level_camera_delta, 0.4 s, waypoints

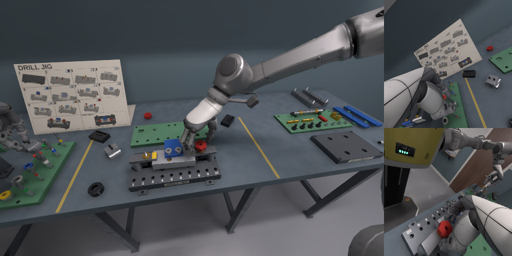R 26 350 321, 0 100 -1, -87 0 -50, 48, tips 13 18 134, 26 82 135, 7 82 136, -11 44 68. L -438 273 259, 0 100 0, 38 0 -93, 6, tips 16 -34 134, 17 -67 135, 7 -47 80, -11 -43 71. Base. Head -9 41. Camera 465, 0 66 75, 100 0 0

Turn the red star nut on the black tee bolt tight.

R501501501501414500499t500501500i499500500m500501500r500500503 L500500501500500500499t500500499i500500500m500500500r500500500 B500500500 E501500
